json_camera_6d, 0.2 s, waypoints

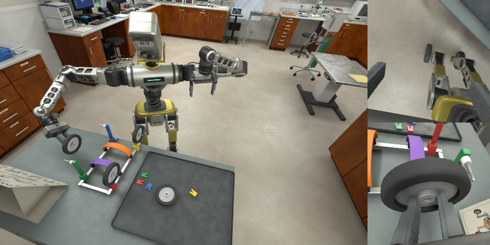R -608 110 899, 65 75 6, -22 26 -94, 23. L 98 -158 916, -5 74 67, -97 12 -20, 110. Base. Camera 883, 5 -74 -67
{"right": {"position": [-0.608, 0.110, 0.899], "rotation": [0.724, -0.602, -0.338, -0.219, 0.265, -0.939], "gripper": 0.023}, "left": {"position": [0.098, -0.158, 0.916], "rotation": [0.223, 0.664, -0.714, -0.974, 0.115, -0.196], "gripper": 0.110}, "base": [0.000, 0.000, 0.000]}

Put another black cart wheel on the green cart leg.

{"right": {"position": [-0.613, 0.130, 0.881], "rotation": [0.725, -0.597, -0.343, -0.229, 0.262, -0.938], "gripper": 0.000}, "left": {"position": [0.098, -0.158, 0.915], "rotation": [0.222, 0.665, -0.713, -0.974, 0.115, -0.196], "gripper": 0.110}, "base": [0.000, 0.000, 0.000]}
